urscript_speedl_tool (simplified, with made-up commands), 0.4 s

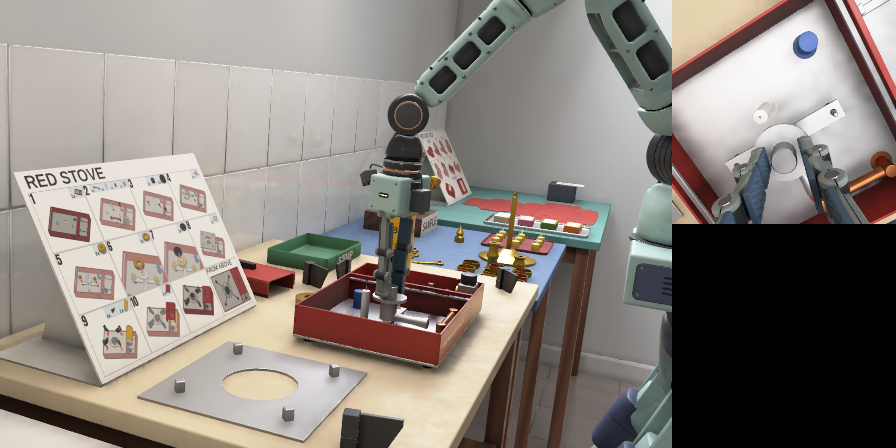R 118 324 1176, 0 100 0, 61 0 79, 31. Base. Camera 1236, 2 19 98, 100 -8 0

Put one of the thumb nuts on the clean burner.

speedl(in_tool([0.000, 0.000, -0.007, 0.00, 0.00, 0.00]), a=5)
rq_move(175)
set_base([0.000, 0.000, 0.000])
